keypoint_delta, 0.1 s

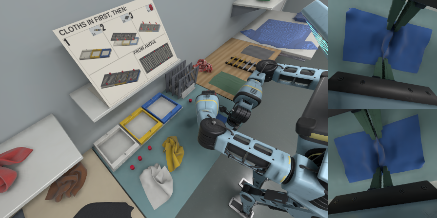R 296 805 482, -15 98 16, 69 -1 72, 7. L 231 806 551, 16 97 -16, -69 -1 -72, 4. Base. Camera 821, -7 76 65, 100 9 0

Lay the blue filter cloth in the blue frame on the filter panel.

R500502501504500503498500496 L499503501497500496503500503 B500500500
